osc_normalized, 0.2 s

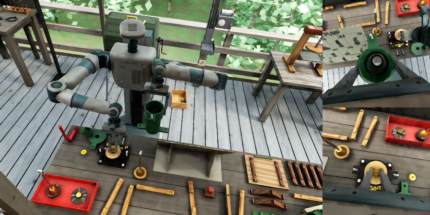R 640 13 91, 42 0 -91, 0 -100 0, 26. L 468 222 298, 26 0 -97, 0 -100 0, 112. Base. Camera 1307 310 1206, -69 -4 -72, -14 99 8

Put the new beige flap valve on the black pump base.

[-0.001, 0.000, -0.002, 0.000, 0.000, 0.000, 0.74, 0.000, 0.000, 0.000, 0.000, 0.000, 0.000, -0.59, 0.000, 0.000, 0.000]
